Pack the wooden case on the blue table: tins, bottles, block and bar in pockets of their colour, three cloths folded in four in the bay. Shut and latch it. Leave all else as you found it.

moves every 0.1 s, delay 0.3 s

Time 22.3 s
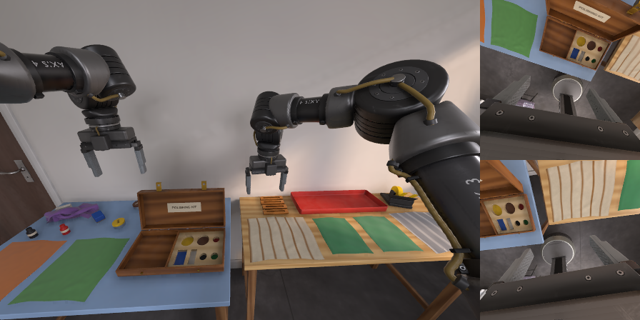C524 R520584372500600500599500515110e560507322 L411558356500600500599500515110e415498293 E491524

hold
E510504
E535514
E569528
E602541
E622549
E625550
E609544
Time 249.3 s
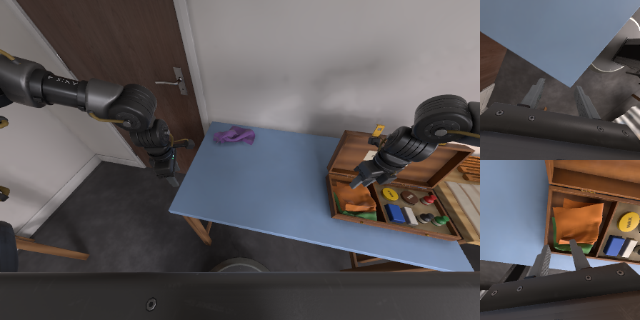C552 R604629324500600502598500519038e646542284 L439629332500600500518500402057e388528318 E500552

hold
hold
hold
R493500501500499500500
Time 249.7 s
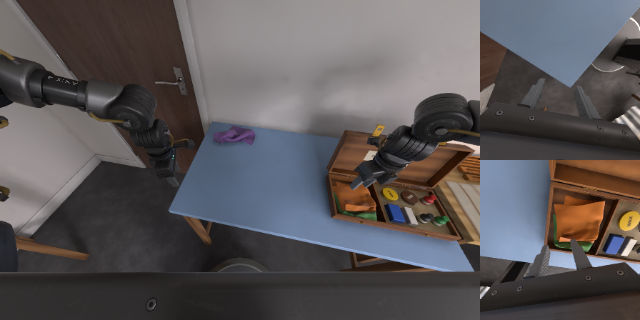C552 R603629323500600500598500520041e645542284 L439629332500600500518500402057e388528318 E500552

R485500502500497500500
R475500504500496500500
R468500506500495500500e481493527
R463499507500494500500
R460499508500493500500
R459499509500493500500
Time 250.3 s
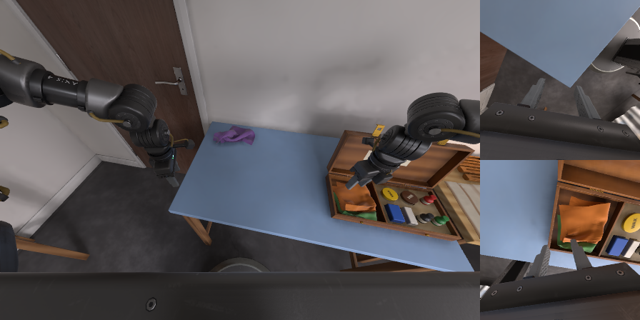C552 R597629324500600500597500524041e641541291 L438629332500600500518500402057e388528318 E500552

R459500510500494500497
R460501510
R460501511e467496530
R460501512e468497528
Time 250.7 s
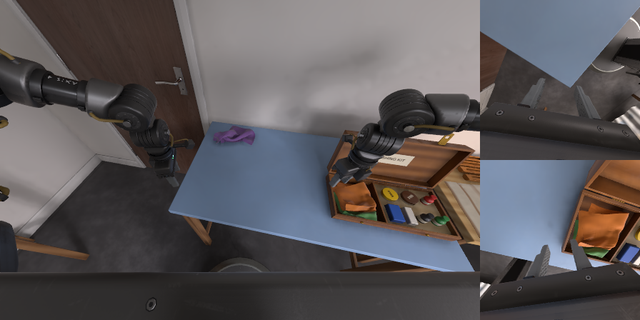C552 R582629327500600500595500532041e631538303 L439628332500600500518500402057e388528318 E500552

R461501514500501500500e465497527
R461502515500502500500e466499525
R462502516
R461503517500502501497
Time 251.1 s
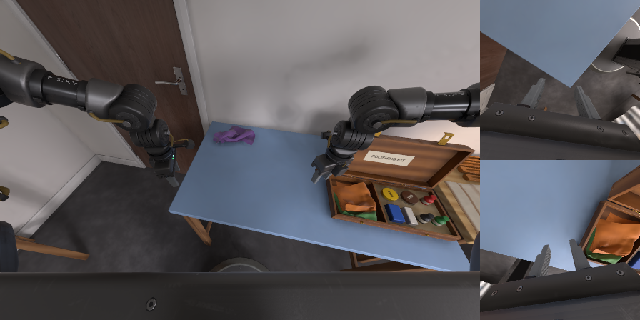C552 R567629332500600500594500534038e618538314 L439629332500600500518500402057e388528318 E500552

R462503517
R467503516
R473502514501501500500
R480502510
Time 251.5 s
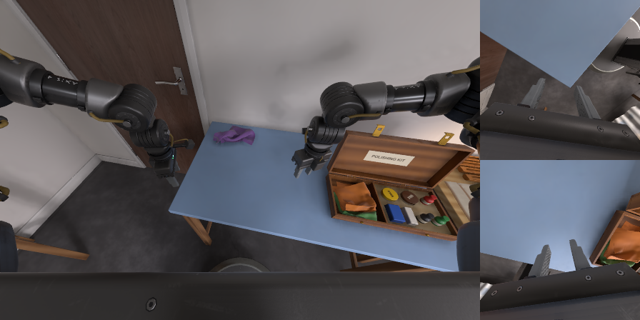C552 R554630337500600500595500532038e608538321 L439629332500600500518500402057e388528318 E500552

R486502507
R493501504
hold
hold
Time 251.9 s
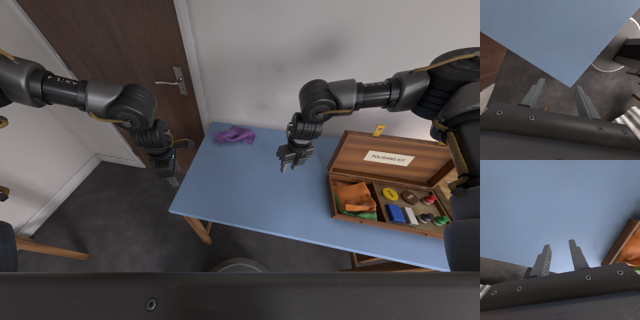C552 R543631342500600500595500530035e597539326 L439629332500600500518500402057e388528318 E500552

hold
hold
B501500500
B509500501
B523500504
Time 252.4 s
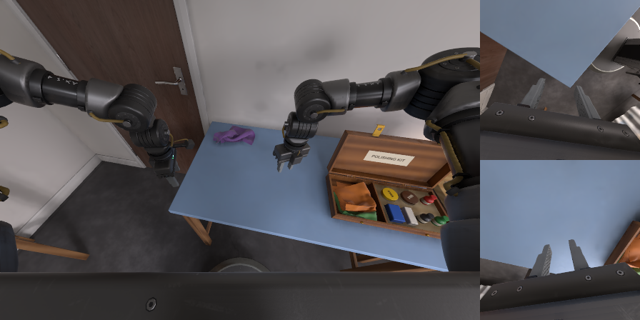C552 R541631343500600500595500530035e595540327 L439629332500600500518500402057e388528318 E500552

B540500507
B551500509
B557501509
B556501510
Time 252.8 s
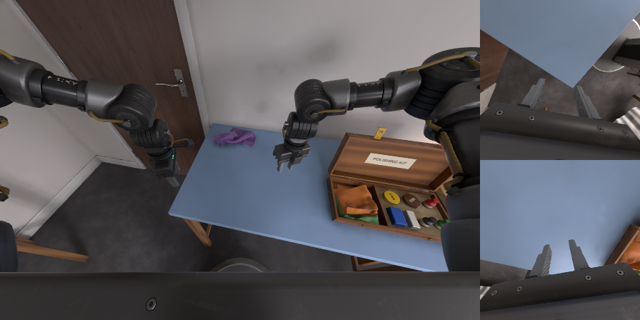C551 R541631344500600501595500530035e595540329 L438628332500600501518501402057e388528320 E500552

B548500507
B535500504
B518500503
hold
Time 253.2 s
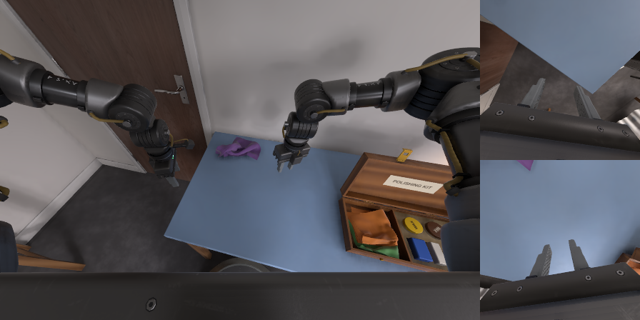C552 R541631343500600500595500530035e595539323 L439629331500600500518500402057e388528314 E500552

hold
hold
hold
hold
